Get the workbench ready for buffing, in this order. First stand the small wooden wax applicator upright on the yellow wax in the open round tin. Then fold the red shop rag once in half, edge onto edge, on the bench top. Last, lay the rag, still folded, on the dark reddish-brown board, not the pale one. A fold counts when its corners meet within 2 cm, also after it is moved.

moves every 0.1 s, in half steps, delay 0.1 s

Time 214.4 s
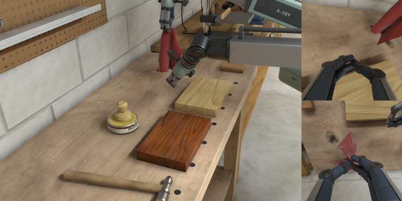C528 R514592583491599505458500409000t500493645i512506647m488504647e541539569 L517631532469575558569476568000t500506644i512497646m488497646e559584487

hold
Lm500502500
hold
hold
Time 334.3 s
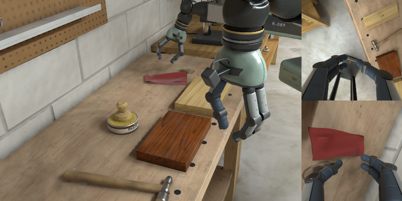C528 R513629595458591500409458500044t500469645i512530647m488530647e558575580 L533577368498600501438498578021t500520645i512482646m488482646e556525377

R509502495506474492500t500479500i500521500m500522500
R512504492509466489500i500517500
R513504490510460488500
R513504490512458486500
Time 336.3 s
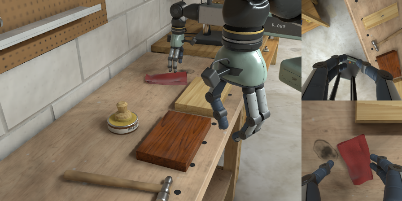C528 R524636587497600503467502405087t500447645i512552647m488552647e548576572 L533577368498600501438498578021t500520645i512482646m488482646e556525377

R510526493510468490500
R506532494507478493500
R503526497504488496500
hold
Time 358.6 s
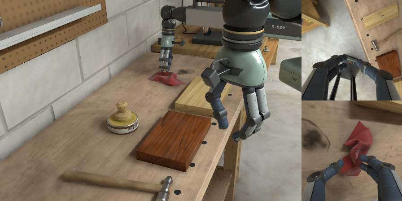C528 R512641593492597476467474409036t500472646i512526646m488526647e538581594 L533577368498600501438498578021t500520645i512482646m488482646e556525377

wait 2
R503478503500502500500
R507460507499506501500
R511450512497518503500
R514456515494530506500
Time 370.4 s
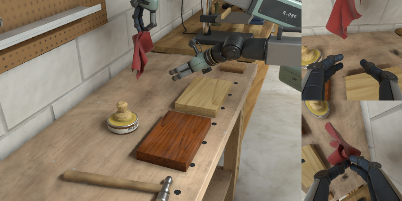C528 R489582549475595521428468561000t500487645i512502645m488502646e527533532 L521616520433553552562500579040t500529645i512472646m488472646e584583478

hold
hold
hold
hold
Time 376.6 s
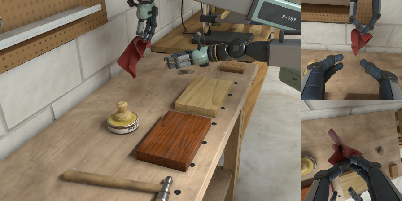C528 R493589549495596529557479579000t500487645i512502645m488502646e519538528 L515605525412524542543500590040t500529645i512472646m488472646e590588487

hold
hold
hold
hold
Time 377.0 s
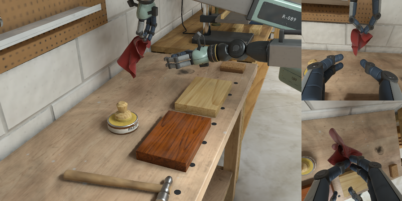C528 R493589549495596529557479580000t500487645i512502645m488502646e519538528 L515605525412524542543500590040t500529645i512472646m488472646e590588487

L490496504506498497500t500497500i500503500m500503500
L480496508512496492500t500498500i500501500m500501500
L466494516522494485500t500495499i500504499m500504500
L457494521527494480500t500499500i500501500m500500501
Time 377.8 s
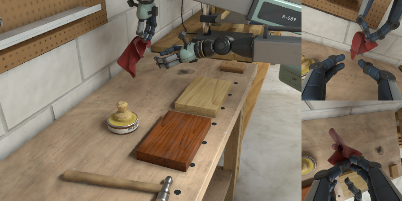C528 R493589549495596529557479580000t500487645i512502645m488502646e519538528 L503604532415529543535471589031t500523645i512476646m488476646e577585492

L458494520527494482500t500496499i500504499m500504499
L470496515520496486500t500503501i500499501m500499501
L483496508512498492500m500499501
hold
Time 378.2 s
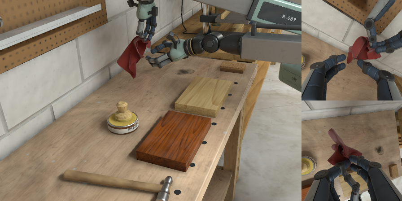C528 R493589549495596529557479580000t500487645i512502645m488502646e519538528 L497604535416531545529456585030t500523645i512477646m488477646e570584495

hold
L501498499
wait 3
L489504505
L476508512
L466512519
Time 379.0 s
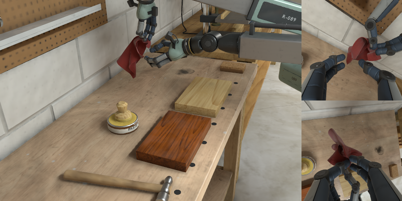C528 R493589549495596529557479580000t500487645i512502645m488502646e519538528 L496604536416531545529455585032t500525645i512476647m488476647e568584496

L463512522
L463512522
L467510520
L478506512
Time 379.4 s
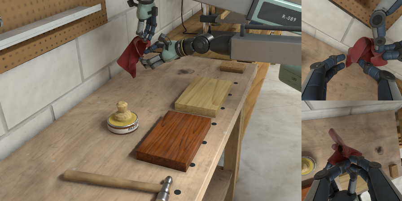C528 R493589549495596529557479580000t500487645i512502645m488502646e519538528 L489607540416531545529455585032t500525645i512476647m488476647e561586500

hold
hold
hold
Lt500495500i500505500m500505500
hold
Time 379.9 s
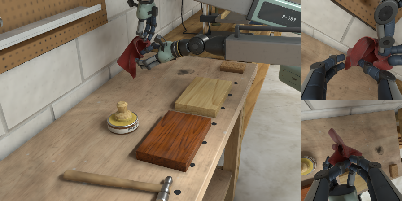C528 R493589549495596529557479580000t500487645i512502645m488502646e519538528 L487607541416531545529455585031t500525645i512476647m488476647e560587501

Li500506500m500505500
Lt500495500i500506500m500505500
Lt500495500i500506500m500505500
Li500506500m500505500
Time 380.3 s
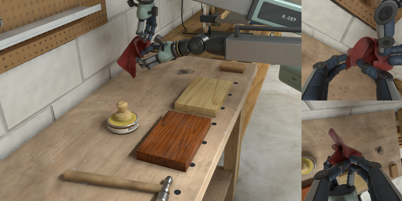C528 R493589549495596529557479580000t500487645i512502645m488502646e519538528 L487607541416531545529455585019t500519645i512483647m488482647e560587501

Lt500495500i500506500m500505500
Lt500496500i500506500m500505500
Lt500495500i500506500m500505500
Lt500495500i500506500m500505500
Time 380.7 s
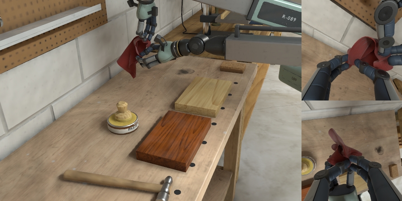C528 R493589549495596529557479580000t500487645i512502645m488502646e519538528 L487607541416531545529455585008t500513645i512490647m488488647e560587501

Lt500495500i500506500m500505500
Lt500495500i500506500m500505500
Lt500495500i500506499m500506499
Lt500495500m500506500
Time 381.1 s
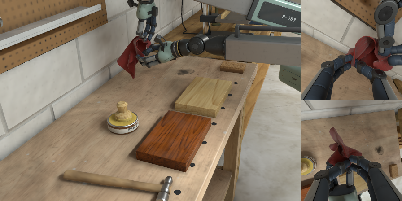C528 R493589549495596529557479580000t500487645i512502645m488502646e519538528 L487607541416531545529455585000t500509646i512495648m488492647e560587501

Lt500498499m500507499
Lt500498499i500503499m500503500
Lt500492497i500508497m500504498
Lt500486494i500512495m500507496
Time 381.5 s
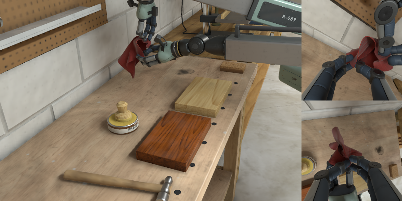C528 R493589549495596529557479580000t500487645i512502645m488502646e519538528 L487607541416531545529455585000t500508646i512496648m488497647e560587501

Lt500482491i500515493m500510494
hold
hold
hold
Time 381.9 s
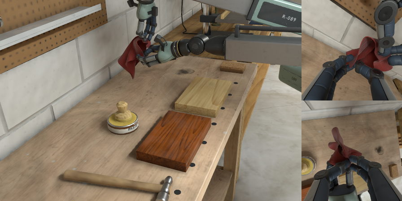C528 R493589549495596529557479580000t500487645i512502645m488502646e519538528 L487607541416531545529455585000t500505645i512496648m488499645e560587501

hold
R500498497501492499500 L502496493497502503500
R496500496501484499500 L503494489493504504500
R493500493502472496500 L505492485491506505500
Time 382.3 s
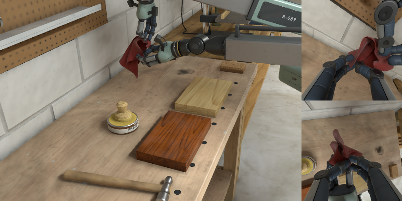C528 R493589549495596529555479581000t500487645i512502645m488502646e520538528 L487607540416531545529456585000t500505645i512496648m488499645e560587500

R490502493502466496500 L506492483490506504500
R489502491503460494500 L509492480489508505500
R487502493503458494500 L509490478484510507500
R486500491503456494500 L509488475483512508500
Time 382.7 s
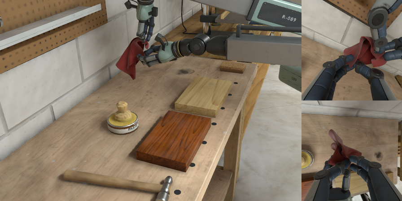C528 R491590548492595529537476590000t500487645i512502645m488502646e520539527 L488606538417532546534463586000t500505645i512496648m488499645e561585497

R486500491502456493500 L511488473481512509500
R486500491502456493500 L512488475481512509500
R487502493503456494500 L512488475481510509500
R487502493503456494500 L512486478481510509500
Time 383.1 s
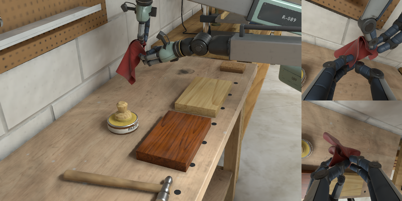C528 R488591547488596527511474596000t500487645i512502645m488502646e519540527 L490605534419533549542475587000t500505645i512497648m488499645e562583492

R487502493503456494500 L513486479481512509500
R487500493502458493500 L513484482481512509500
R487500493502458493500 L515482483483512508500
R487502493503458494500 L513480485483510508500
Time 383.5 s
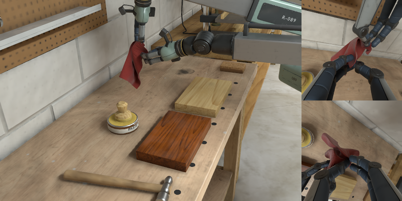C528 R485591546485596525484473595000t500487645i512502645m488502646e518540528 L492603530420534550549488586000t500505645i512497648m488499645e564581488

R487502493503456494500 L515480486481512509500
R487502493503456494500 L516480488481512509500
R487502493502456493500 L517478489481512509500
R487502493502458493500 L517476489481510509500
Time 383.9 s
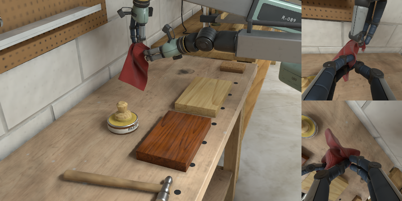C528 R483592545482596522459472587000t500487645i512502645m488502646e518540528 L495600528422535552555500583000t500505645i512497648m488499645e565578486

R487502493503458494500 L516476491483510508500
R487500493503458494500 L514480492484510507500
R487500493503458494500 L511484495489508505500
R490500493502464496500 L510486496491506505500
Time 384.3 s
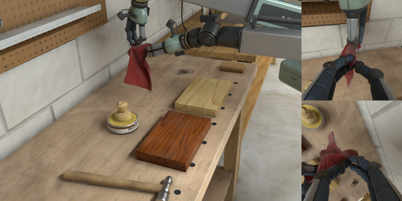C528 R481593544481596519437473573000t500487645i512501645m488502646e516541529 L497596527424537553560511579000t500505645i512497648m488499645e567574484

R492500494502474496500 L509488495493506504500
R496500496500484497500 L507490496494504503500
L504494496
R501498499500498500500
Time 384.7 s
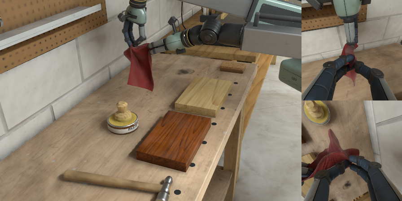C528 R479593543481597516426475562000t500487645i512501645m488502646e515541530 L498594527424538554562516577000t500504645i512497648m488499645e567573483

R501498499
hold
hold
hold
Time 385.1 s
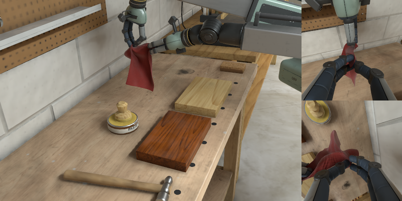C528 R479593543481597516426475562000t500487645i512501645m488502646e515541530 L499595527424538553562516577000t500504645i512497648m488499645e567573483

hold
hold
L503498497
hold
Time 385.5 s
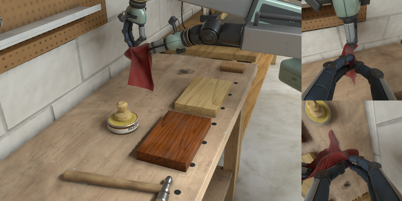C528 R479593543481597516426475562000t500487645i512501645m488502646e515541529 L499595527424538553562516577000t500504645i512497648m488499645e568573483

hold
L501498499
hold
hold
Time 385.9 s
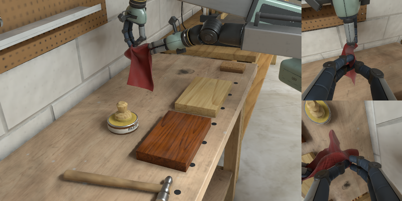C528 R479593543481597516426475562000t500487645i512501645m488502646e515541529 L499595527424538553562516577000t500504645i512497648m488499645e568573483

L501496499499500501500
R503496500499500501500 L500494497494502506500
R504494502494500503500 L499488499488504511500
R506492503491500503500 L496482498480508516500
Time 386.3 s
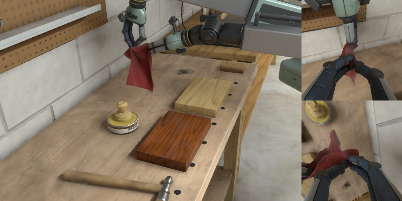C528 R479593543480597516426475562000t500487645i512501645m488502646e516541530 L498594527424538553562518576000t500504645i512497648m488499645e568572484

R507490504491500503500 L496476498473512520500
R507490504491500503500 L493474498468514525500
R508490506490500504500 L493474498467514526500
R508488506487500504500 L492474497465512527500
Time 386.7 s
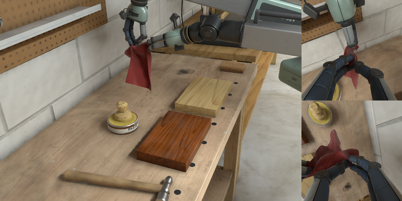C528 R480592544479597511426477563000t500487645i512501645m488502646e518539534 L497591527423537552564538567000t500504645i512497648m488499645e567570484

R510486507487500504500 L493472498465512527500
R511484509486500505500 L493472498467514526500
R511486509486498505500 L493474498467514526500
R510488507486498505500 L493474498467514526500
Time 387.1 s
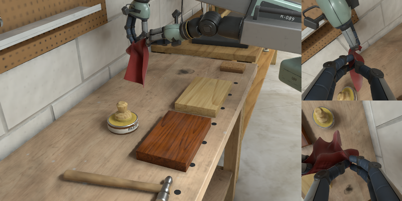C528 R482590545476597503427480565000t500487645i512501645m488502646e521538539 L496587527421535551561560552000t500504645i512497648m488499645e566567485

R508490506489498503500 L493474498468512527500
R507490504490500501500 L493474498468514527500
R507492502491500503500 L494474497468512525500
R506492503491500503500 L494478497473510520500
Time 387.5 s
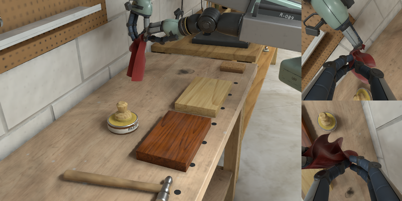C528 R483588546474597496426483566000t500487645i512501645m488502646e522537543 L494583527420532551553578533000t500504645i512497648m488499645e566565485

R507492504493500501500 L496482496480508516500
R506494503496500501500 L497490497488506511500
hold
L501498499499500501500
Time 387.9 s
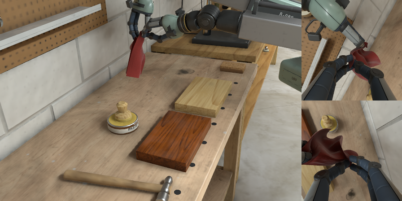C528 R484588547473596492427485566000t500487645i512501645m488502646e524537546 L493580526420531551546586521000t500504645i512497648m488499645e565564485

L501498499
hold
hold
Ri500493497
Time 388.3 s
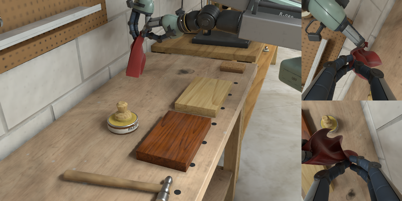C528 R484588547473596492427485566000t500487645i512501645m488502646e524537546 L493580526419531550546586521000t500504645i512497648m488499645e565564485

Rt500505497i500500499m500497498
Rt500494500i500514501m500513500
Rt500485501i500524501m500519500
Rt500483502i500525502m500526501
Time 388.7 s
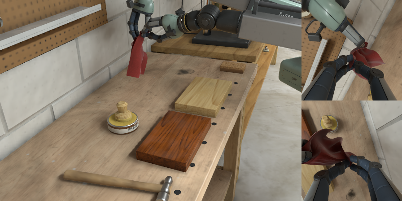C528 R484588547473596492427485566004t500485644i512507645m488506646e524537546 L493580526419531550546586521000t500504645i512497648m488499645e565564485

Rt500488501i500517501
Rm500511500
Rm500504500
hold
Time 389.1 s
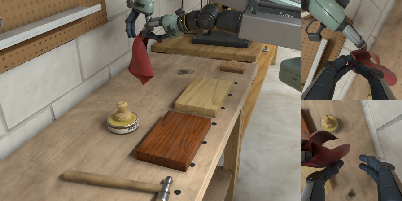C528 R484588547473596492427485566039t500471645i512527647m488527647e524537546 L493580526419531550546586521000t500504645i512497648m488499645e565564485

hold
hold
hold
hold
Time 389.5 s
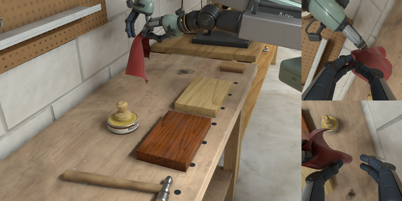C528 R484588547473596492427485566040t500471645i512528647m488528647e524537546 L493580526419531550546586521000t500504645i512497648m488499645e565564485

hold
R500496497
R500494497
R501490499499500501500
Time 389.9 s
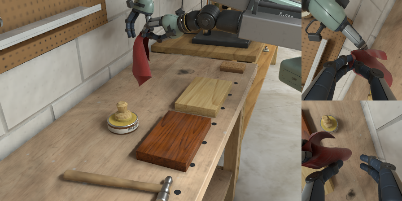C528 R484588547473596492427485566040t500471645i512528647m488528647e524537545 L493580526419531550546586521000t500504645i512497648m488499645e565564485

R508492514493500504500
R519498534486498508500
R532502560477496514500
R545504576468496519500
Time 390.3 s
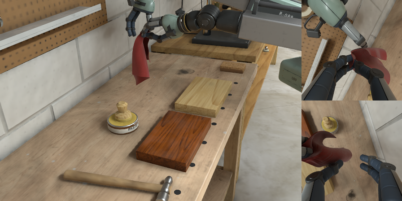C528 R486587550470595487427486567040t500471645i512528647m488528647e528537553 L493580526419531551546586521000t500504645i512497648m488499645e565564485

R559518571463496522500
R569540553461494523500 Lt500486493
R578562528461494523500
R583578512463494522500
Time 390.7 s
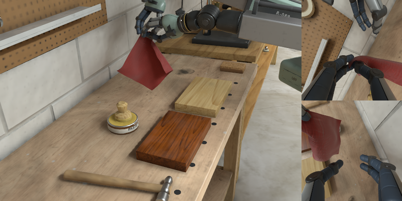C528 R495591561460585466426491567040t500471645i512528647m488528647e544548572 L493580526419531550546586521000t500504645i512497647m488499645e565564485

R585584502463496522500
R583586501464496520500
R571574499468496516500
R557558499474496513500
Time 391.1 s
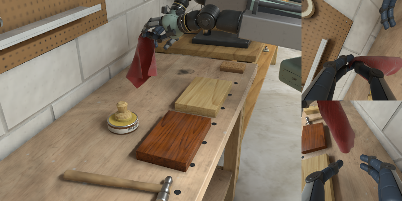C528 R510606562450569448425497566040t500471645i512528647m488528647e562569580 L494580527419531551546586521000t500504645i512497648m488499645e565564485

R534534498
hold
hold
R501498499500500500500
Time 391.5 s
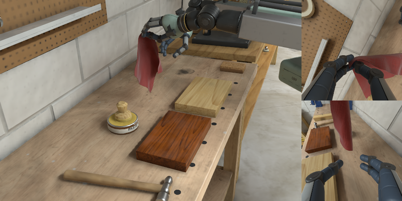C528 R515612562448562441424499565040t500471645i512528647m488528647e566575582 L494580527419531550546586521000t500504645i512497648m488499645e565564485

hold
hold
hold
hold
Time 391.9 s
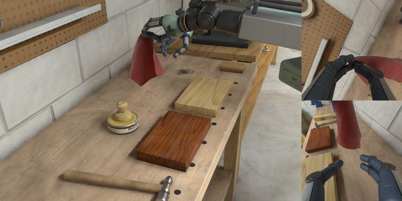C528 R515612562448562441424499565040t500471645i512528647m488528647e566575582 L494580527419531551546586521000t500504645i512497648m488499645e565564485

hold
hold
hold
hold
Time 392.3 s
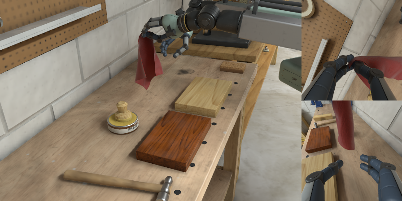C528 R515612562448562441424499565040t500471645i512528647m488528647e566575582 L494580527419531550546586521000t500504645i512497648m488499645e565564485

hold
hold
hold
hold
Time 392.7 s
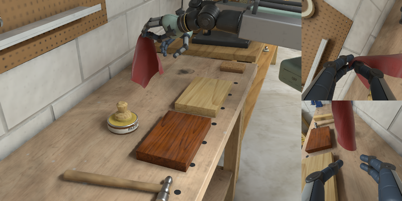C528 R515612562448562441424499565040t500471645i512528647m488528647e566575582 L494580527419531550546586521000t500504645i512497648m488499645e565564485

hold
hold
hold
hold
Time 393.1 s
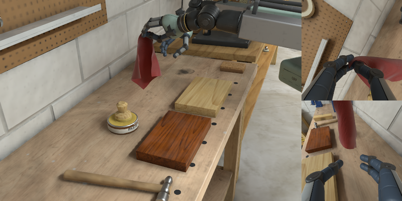C528 R515612562448562441424499565040t500471645i512528647m488528647e566575582 L494580527419531550546586521000t500504645i512497648m488499645e565564485

hold
hold
hold
hold
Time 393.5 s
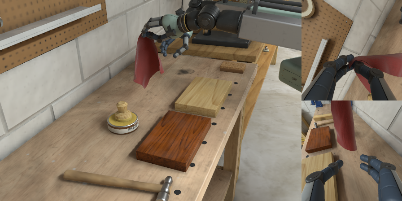C528 R515612562448562441424499565040t500471645i512528647m488528647e566575582 L494580527419531550546586521000t500504645i512497648m488499645e565564485

hold
hold
hold
hold
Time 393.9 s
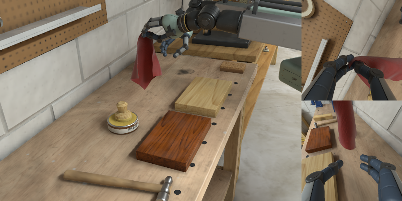C528 R515612562448562441424499565040t500471645i512528647m488528647e566575582 L494580527419531550546586521000t500504645i512497648m488499645e565564485

hold
hold
hold
hold
